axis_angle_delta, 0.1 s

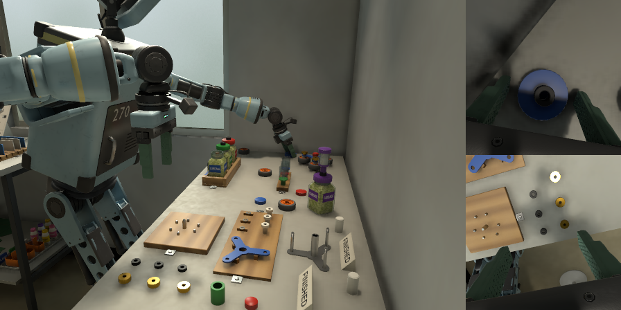R 388 -392 266, -1 1 -100, 0 -100 -1, 80. L 594 636 19, 38 18 -91, 45 -89 1, 78. Base. Camera 706 -1026 494, -23 93 -28, 97 24 0

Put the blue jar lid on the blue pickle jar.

right position: 0.0 0.0 0.0
left position: 0.0 0.0 -0.1; rotation: 0.84 -0.41 0.35 0.1
base: 0.0 0.0 0.0
